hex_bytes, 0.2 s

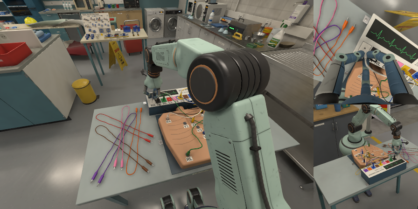R -24 456 514, -7 100 7, 97 5 23, 5, tips 0 -12 145, 8 6 144, -8 5 144. Base. Head -13 46. Camera 587, 0 72 70, 100 0 0

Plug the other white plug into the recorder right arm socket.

800800800800800800DC7800800800800800800800800800800800800800800
